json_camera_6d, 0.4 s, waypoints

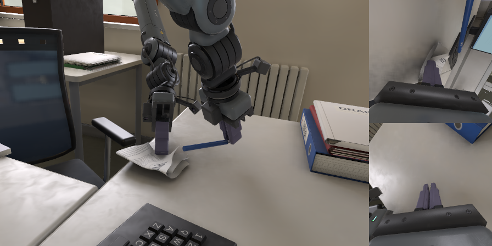R 102 25 596, 26 67 69, 60 45 -66, 6. L -50 55 606, 3 82 -57, 11 -57 -81, 0. Base. Camera 291, 7 -93 -36
{"right": {"position": [0.102, 0.025, 0.596], "rotation": [0.756, -0.588, 0.287, 0.601, 0.451, -0.660], "gripper": 0.006}, "left": {"position": [-0.050, 0.055, 0.606], "rotation": [0.994, 0.040, 0.106, 0.110, -0.573, -0.812], "gripper": 0.000}, "base": [0.000, 0.000, 0.000]}

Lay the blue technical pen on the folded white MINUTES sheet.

{"right": {"position": [0.119, 0.030, 0.592], "rotation": [0.634, -0.669, 0.388, 0.739, 0.377, -0.558], "gripper": 0.004}, "left": {"position": [-0.050, 0.057, 0.607], "rotation": [0.994, 0.039, 0.106, 0.109, -0.569, -0.815], "gripper": 0.000}, "base": [0.000, 0.000, 0.000]}
